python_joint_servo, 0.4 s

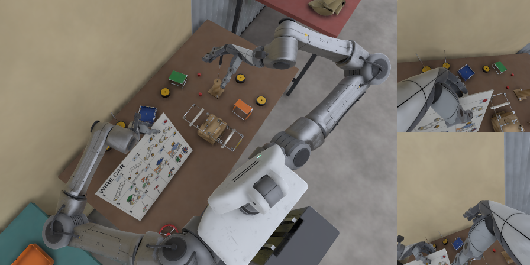R joints -41 97 71 130 -78 50 -98, 421 -262 503, 26 72 -64, 94 -34 0, 104, tips 9 -10 133, 25 112 135, 6 113 135, -11 113 131. L joints 62 46 -48 111 -107 76 -80, 517 -10 255, -30 -65 -70, -86 -13 49, 39, tips 14 -23 134, 25 -79 135, 6 -78 135, -11 -79 131. Torso joints 694. Base. Camera 109 153 1204, 25 -28 -93, -72 -70 1
right.servo_j([-0.709, 1.701, 1.244, 2.262, -1.360, 0.875, -1.705])
right.gripper.move(0.104)
right.move_thumb(0.009, -0.010, 0.133)
right.move_index(0.025, 0.112, 0.135)
right.move_middle(0.006, 0.113, 0.135)
right.move_ring(-0.011, 0.113, 0.131)
left.servo_j([1.085, 0.805, -0.845, 1.943, -1.864, 1.328, -1.388])
left.gripper.move(0.039)
left.move_thumb(0.014, -0.023, 0.134)
left.move_index(0.025, -0.079, 0.135)
left.move_middle(0.006, -0.078, 0.135)
left.move_ring(-0.011, -0.079, 0.131)
torso.move(0.694)
base.move(0.000, 0.000, 0.000)

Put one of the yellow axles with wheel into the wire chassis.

right.move_middle(0.007, 0.113, 0.135)
left.servo_j([1.086, 0.804, -0.845, 1.943, -1.863, 1.329, -1.388])
left.gripper.move(0.028)
left.move_thumb(0.015, -0.028, 0.134)
left.move_index(0.025, -0.074, 0.135)
left.move_middle(0.006, -0.073, 0.135)
left.move_ring(-0.011, -0.073, 0.131)
